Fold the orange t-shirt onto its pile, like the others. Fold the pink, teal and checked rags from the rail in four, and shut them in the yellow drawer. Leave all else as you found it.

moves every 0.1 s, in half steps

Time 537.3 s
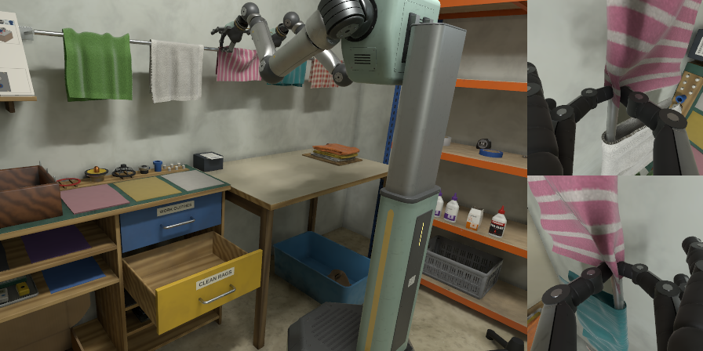C517 R499479725446558561461419543001t500489642i523578645m500507644r477578645e593501657 L454477684446558561539581457002t500511643i523412641m500492644r477422645e511499584

R503498497m500492497
R504498496 L501496496t500495498m500508497
R504496496
R503496494t500504499m500492497 Lm500508497
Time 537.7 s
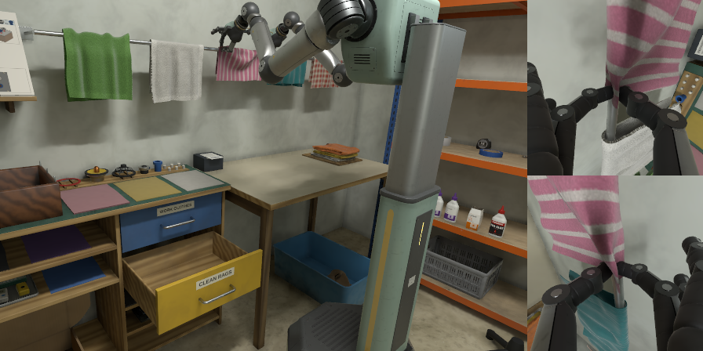C517 R499478725446558561461419543000t500489643i523578645m500507645r477578645e593501657 L454477684446558560539581457001t500511643i523412641m500492644r477422645e511499584

R503496494 L503496497
R503496494 L504496496
R504496496t500505499m500491497 Lm500509497
R504496496m500491496 L503496497
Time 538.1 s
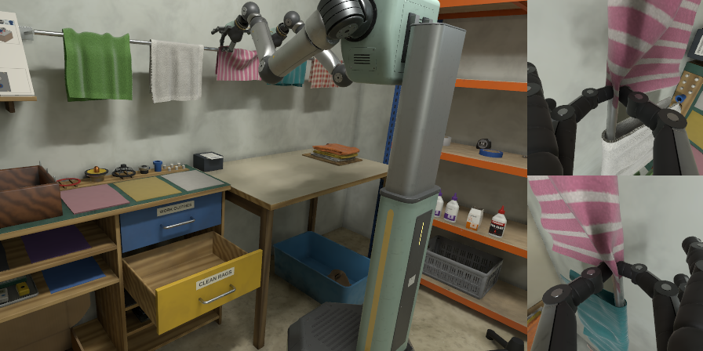C517 R499478725446558561461419543000t500489643i523578645m500507645r477578645e593501657 L454476684446558560539581457001t500511643i523412641m500492645r477422645e511499584

R504496496 L504496496
Rt500506498m500490496 Lt500494498
R504496496 L503496494
R504496496 Lm500509496
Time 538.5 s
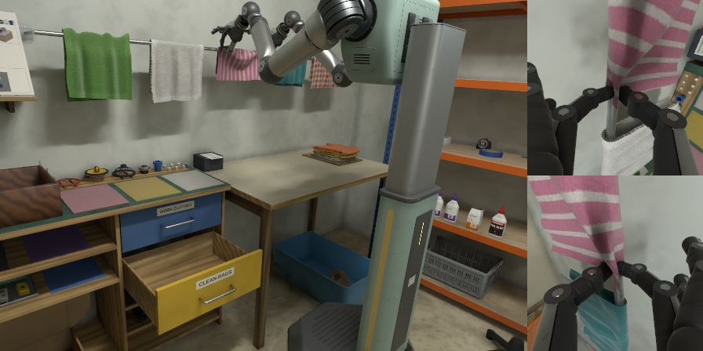C517 R500478724446558561461419543000t500489644i523578645m500507645r477578645e593501657 L455476684446558560539581457001t500511644i523412641m500493645r477422645e511500584

R504496496 Lt500493498
R503496494 L504496496
R503496494
Lm500510496
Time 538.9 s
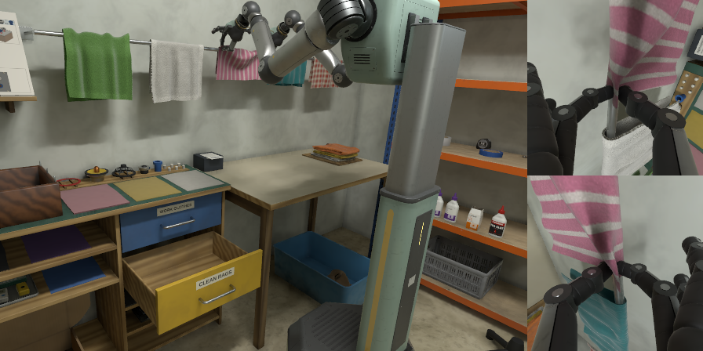C517 R500477724446558561461419543000t500489644i523578645m500507646r477578645e593501657 L455476683446558561539581457001t500511644i523412641m500492645r477422645e511500584

hold
Lt500493497
hold
hold
R504494496501502501500t500508497m500487494 L504494496t500491496m500513494
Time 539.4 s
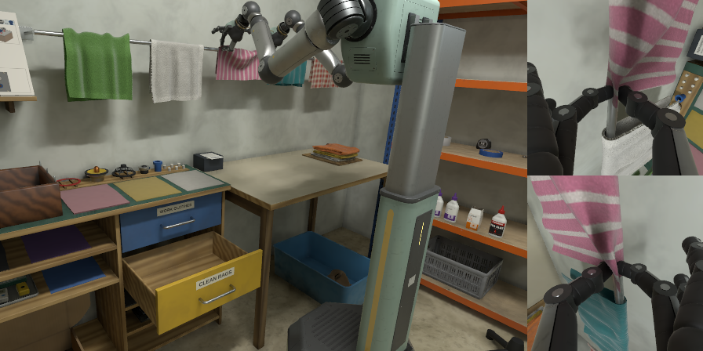C517 R500477724446558561461419543000t500489644i523578645m500507646r477578645e593501657 L455476683446558561539581457001t500511644i523412641m500492645r477422645e511500584

R508488491503502503500 L508490491501500501500
R511484488504500504500 L509484487504500504500
R513480485504500504500 L512480484506500505500m500514494
R516478482506500505500t500508497 L513478482506500505500
